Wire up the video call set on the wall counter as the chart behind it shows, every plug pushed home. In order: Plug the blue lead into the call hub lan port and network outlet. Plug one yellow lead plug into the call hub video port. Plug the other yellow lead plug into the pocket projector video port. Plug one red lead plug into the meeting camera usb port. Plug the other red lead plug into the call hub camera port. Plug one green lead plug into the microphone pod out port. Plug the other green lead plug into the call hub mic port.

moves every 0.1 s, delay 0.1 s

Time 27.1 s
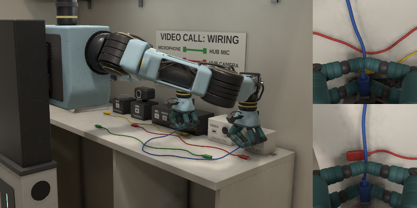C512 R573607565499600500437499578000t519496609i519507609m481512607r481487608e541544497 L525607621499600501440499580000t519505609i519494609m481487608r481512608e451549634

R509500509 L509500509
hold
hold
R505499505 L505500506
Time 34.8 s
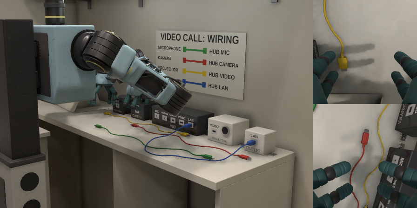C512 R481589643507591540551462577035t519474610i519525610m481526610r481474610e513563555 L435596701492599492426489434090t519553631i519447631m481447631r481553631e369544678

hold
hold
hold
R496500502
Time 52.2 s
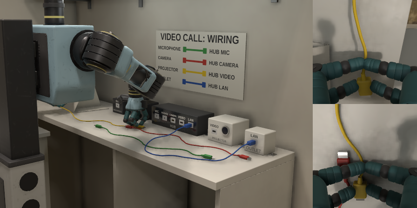C512 R478614655501600499552500586000t519495607i519505608m481507607r481480604e493554580 L383606711500600500426500433000t519504608i519494610m481484608r481515607e337514662

Rt500510490i500484484m500482484r500517491
Rt500509492i500485486m500484486r500517491
Ri500486486
Rt500506494i500489489m500486489r500515493
Rt500503497i500493493m500490493r500511497
Rt500500499i500498497m500494497r500506500
R502498498t500497501i500503500m500499500r500501503
R502489498t500497501i500504501
R503476497m500499500
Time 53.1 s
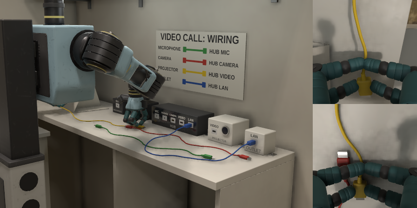C512 R478613655501600499552500586000t519493607i519507607m481506607r481479606e493554580 L383606712500600500426500433000t519504608i519494610m481484608r481515607e337514662

R502464495t500501500i500499499m500497499r500503500e513488498
R501460494t500503499i500496498m500497498r500504499
R501465493i500495498m500496498r500504498
R501476495t500503499i500496498m500495497r500505498
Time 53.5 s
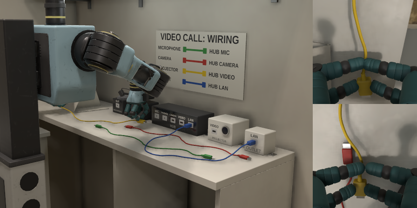C512 R479602654500600500552499586000t519494607i519507607m481506608r481479608e498551579 L383606712500600500426500433000t519504608i519494610m481484608r481515607e337514662

R501487497t500500501i500500501m500499499r500501499
Ri500501501r500501500
hold
hold
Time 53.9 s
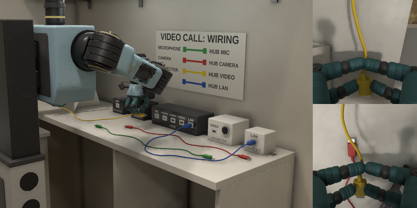C512 R479599654500600500552500586000t519493608i519507608m481506608r481479608e498550579 L383606712500600500426500433000t519504608i519494610m481484608r481515607e337514662

Rt500504496i500494495m500494495r500508495
Rt500505496i500492494m500492494r500509494
R500496496502499500500m500493495r500509495 L504493495502503500500
R501492494503497499500t500501500i500499499m500497498r500504498 L510485491504505500500
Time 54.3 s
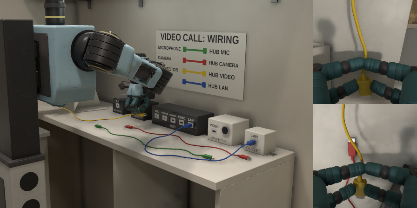C512 R479599654500600500552500586000t519495607i519506606m481506608r481479608e499550579 L383606711500600500425500433000t519504608i519494610m481484608r481515607e337514661

R503488490505495498500t500498501i500502501m500499500r500501499 L518474484508509499500
R503485487507494498500 L525464478510513499500
R504482484508492498500 L531457472512516499500
R505479482509491497500t500504497i500494496m500494495r500508496 L537454468513519499500
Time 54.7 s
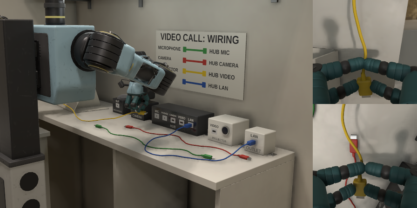C512 R480595651502600507546493588000t519493608i519508607m481506608r481479608e504551575 L390596706501599510418507443000t519504608i519494610m481484608r481515607e335508658

R507477479509490497500t500508494i500488491m500488490r500514491 L542456464513520498500
R509476475509488497500m500489490 L547460462511520497500
R511475471508487497500t500503498i500495496m500493494r500508495 L553467464509520496500
R513476468507486496500t500499501i500501500m500497498r500503498 L559474466506520495500
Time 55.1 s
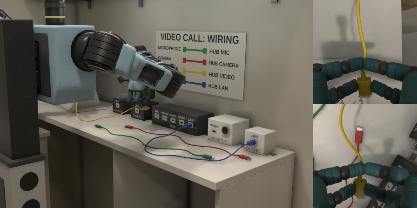C512 R482588645504599516537483592000t519495606i519505606m481506608r481479608e512552567 L402585697506598521409514460000t519504608i519494610m481484608r481515607e334505655

R516477465505485496500t500497502i500503502m500500499r500501500 L564481469504519494500
R518478463503484496500i500503501e525492466 L566485471502518493500
R520480461500484497500t500499500 L566488470502517493500
R522483459498484497500t500504497i500494496m500494496r500507496 L565489467501516493500
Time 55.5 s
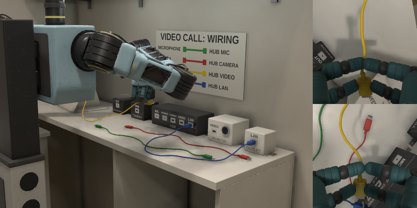C512 R488580634505597523518476595000t519492608i519508607m481506608r481479608e520550556 L424578687517596523404521483000t519504608i519494610m481484608r481515607e340517664

R523485457497484497500t500510492i500486488m500486488r500516489 L563490463502516494500
R523486456495484497500t500511491i500485486m500484485r500518486 L562490460501515494500e556568527
R524487456495484497500t500507494i500490491m500486488r500516488e518483463 L559490456502515494500e561559521
R524487457494485497500t500503498i500495496m500490493r500511493e517478462 L557490452502514494500e565549516
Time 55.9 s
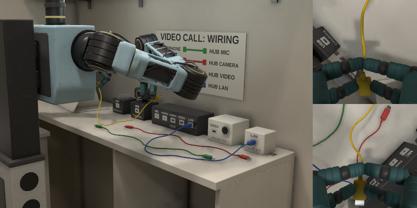C512 R494576622504598522503478598000t519495606i519505605m481506608r481479609e526547544 L442576678525594521404526497000t519504608i519494610m481484608r481515607e355538674

R524488457494485497500t500499500i500499499m500495496r500507496e515478461 L553491448502514494500
R524487457494485497500t500496502i500504502m500499499r500501499 L550490445501515494500
R524488457494484497500i500504502m500500499 L546490442501515494500
R524488457494484497500m500499500 L543490440501515494500
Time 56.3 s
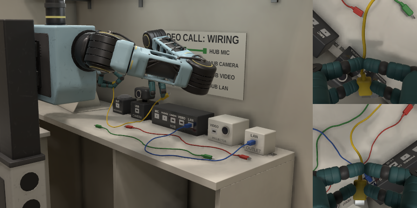C512 R502573609505598517486484598000t519492607i519507606m481506608r481479609e530541532 L459573662534592518406532512000t519504608i519494610m481484608r481515607e375549677

R524490458494484497500t500504498i500495497m500494496r500507496 L539490437502516494500
R524492459494484497500t500510492i500487489m500486488r500516489 L536490436502517494500
R525497462494484498500t500513489i500482483m500482481r500521483 L533490434501518493500
R525503466494484498500t500508493i500488489m500484485r500518486 L530491434501519494500
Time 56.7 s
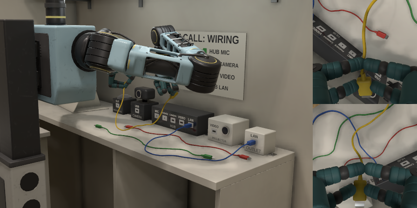C512 R510570597505599513469490594000t519495605i519505604m481506608r481479608e531538519 L472570643542590514412537529000t519504608i519494610m481484608r481515607e395554675

R525509472494484499500t500504496i500493494m500488489r500514490 L532496437501521496500
R525515477495484499500t500501499i500498498m500492493r500510494 L536503444501522500500
R525523483495484500500t500498501i500502501m500496497r500505497 L538514456502522505500
R525531490495485500500t500496503i500506504m500499500r500501500 L539524470502521510500
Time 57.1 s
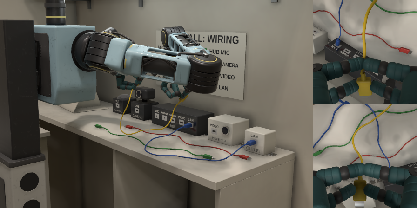C512 R518573588505600508453495588000t519494606i519505604m481506608r481479608e529537510 L483569624546588505421539548000t519504608i519494610m481484608r481515607e412555669

R524536496496485501500i500505503 L536532484502520515500
R523540500496486501500t500499500i500502501m500498498r500503498 L532537494502518517500
R522541504497487501500t500506495i500491493m500490492r500512493 L528540500503517519500
R521542506497488501500t500512490i500483485m500484484r500519485 L526542502503516519500
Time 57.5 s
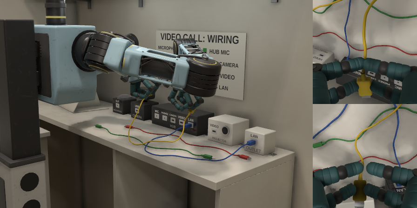C512 R527586587502600503438498578000t519492606i519508606m481506608r481479608e529540509 L495581618529596499429523566000t519504608i519494609m481484608r481515607e422554663

R520539508497490501500t500512490i500483484m500482481r500521482 L526542503503515519500
R520535510498492501500t500507495i500489492m500484485r500519486 L526543504503515519500
R519528512499494500500t500504498i500494496m500488489r500515490 L527542508503513517500
R517523513500495500500t500501500i500498499m500492493r500510494 L528541513503511514500
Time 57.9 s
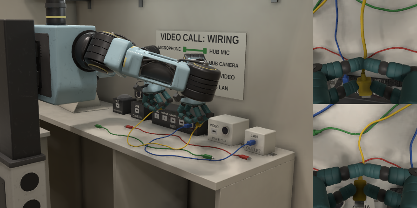C512 R533596589500600500431499572000t519495605i519505604m481506608r481479608e528544513 L503592619511599499436508577000t519504608i519494609m481484608r481515607e432552655

R515517512t500498501i500503501m500496497r500505497 L525535516502507509500
R512513511500498499500t500495502i500506503m500500499r500500499 L520527516501504505500
R508508509t500496502 L513517513
R504504505t500500501i500501501m500498498r500503498 L506509509
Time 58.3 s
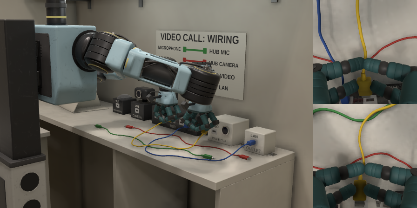C512 R538602593499600500428500570003t519490607i519509606m481506608r481479608e528546517 L511603623499600500443499582000t519504608i519494609m481484608r481515607e438551647

Rt500508495i500490493m500490492r500512493
Rt500513490i500483485m500484485r500519486
Rt500511490i500484485m500482482r500521483
Rt500507494i500489491m500484485r500519486
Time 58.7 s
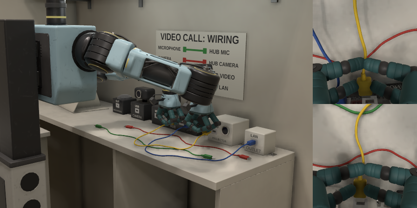C512 R539603593500600500428500570000t519495605i519505603m481506608r481479608e528547517 L512605625500600501442499582000t519504608i519494609m481484608r481515607e439551647

Rt500504497i500494495m500488489r500515490
Rt500500499i500498499m500492494r500510494
R498499501t500497502i500503502m500496498r500505498
R497499502t500495503i500506504m500499500r500501500 L498500501
hold
R498499501t500503498i500497498m500494495r500508496
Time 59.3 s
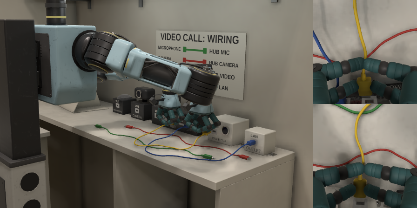C512 R539603594500600500428500570002t519491608i519508606m481506608r481479608e528547518 L512605625500600500442499582000t519504608i519494609m481484608r481515607e438551647

Rt500510492i500487489m500487488r500516489
Rt500514489i500482483m500482482r500521483 L498499500
Rt500509492i500487488m500483482
Rt500505496i500492494m500486487r500517488
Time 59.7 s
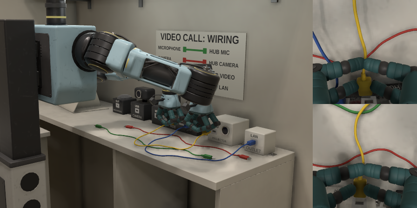C512 R539603594500600500428500570000t519495604i519504603m481506608r481479609e528547518 L512605625500600500442499582000t519505608i519494609m481484608r481515607e438551647

Rt500502499i500496498m500490491r500512492
Rt500499501i500501500m500494495r500508495
Rt500496503i500505503m500498499r500502499 L498499500
Rt500495502i500506503m500500499r500501499
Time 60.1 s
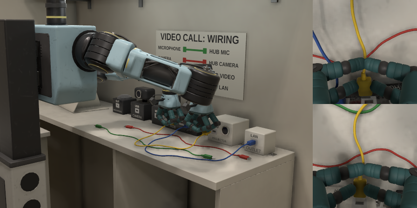C512 R539603594500600500428500570000t519493606i519507605m481506608r481479609e528547518 L512605625500600500442499582000t519504608i519495609m481484608r481515607e438551647

Rt500497501i500504502m500499499r500502499
Rt500505496i500493495m500491492r500511493
Rt500512490i500484486m500484485r500519486
Rt500513490i500483485m500482482r500521483
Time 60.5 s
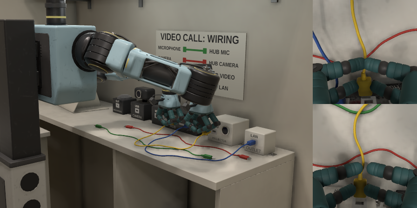C512 R539603594500600500428500570000t519493605i519506604m481506608r481479608e528547518 L512605625500600500442499582000t519504608i519495609m481484608r481515607e438551648

Rt500508495i500489491m500484484r500519485 Lt500487488
Rt500504498i500494496m500487489r500515489
Rt500501500i500498499m500491493r500511493
Rt500498501i500502501m500495496r500506496
R500499501498501501500t500495503i500506504m500499500r500501500 L500500502i500519480
R501499503496501502500 L503501505499499499500
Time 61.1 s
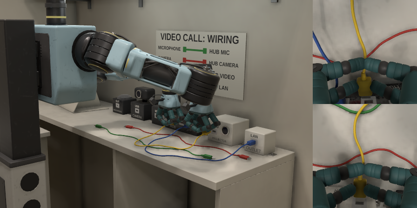C512 R539603594500600499428500570001t519491607i519508606m481506608r481479609e528547518 L512605625500600500442499582000t519504608i519495609m481484608r481515607e438551648

R502498505495502503500t500499501i500502502m500499499r500502499 L506502508
R503499506494502504500t500507495i500491494m500491492r500511493 L507503509
R504499505493502504500t500513490i500484486m500484485r500519486 L506503508
R504499505493502504500t500512490i500483484m500482482r500521482 L505503507
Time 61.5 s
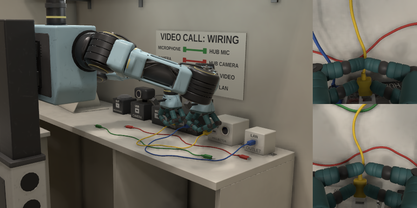C512 R540603595495600493430502571000t519495605i519505604m481506608r481479609e529547523 L514606628500600499442501581000t519505608i519495609m481484608r481515607e439550647

R504499505493502504500t500508494i500489490m500484484r500519485 L504502506
R503500506494502504500t500504497i500493495m500488489r500515489 L503502504
R503501506t500501499i500498498m500491493r500511493 L502501503
R503501505t500498501i500502501m500496496r500506496 L502501503
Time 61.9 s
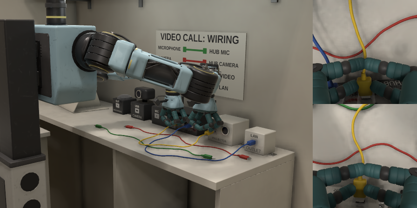C512 R541603597491599487431503572000t519494605i519505604m481506608r481479609e529547529 L516607629500600499442501581000t519505608i519495609m481484608r481515607e440550645

R504501504t500495503i500506504m500500499r500501499 L502500503
R504501505i500505503m500500499 L502500504
R504500504t500499502i500502502m500499500r500502499 L502500504499499500500
Rt500507496i500491494m500491494r500511494
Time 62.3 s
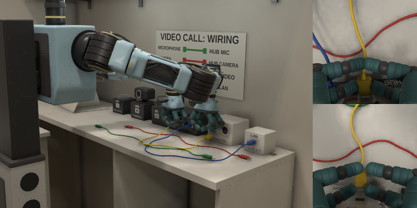C512 R543603598491599487431503572003t519491608i519509607m481505607r481481608e528547532 L516607629501600499441501581000t519505608i519495609m481484608r481515607e440550645

R501500502t500513490i500483486m500485486r500518487
Rt500501502i500500503m500500503r500503502 L501500503500500500500
Ri500502505m500505506r500500505
Ri500502504
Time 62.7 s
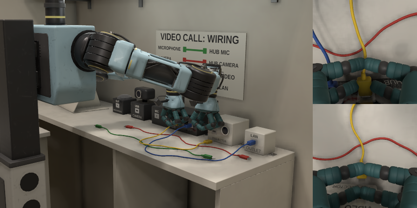C512 R543603598491599487431503572000t519493609i519507607m481502607r481487607e528547532 L516607629501600499441501581000t519505608i519495609m481484608r481515607e441550645

Rr500503502
Rr500504501
Rr500504501
R500501501r500505500
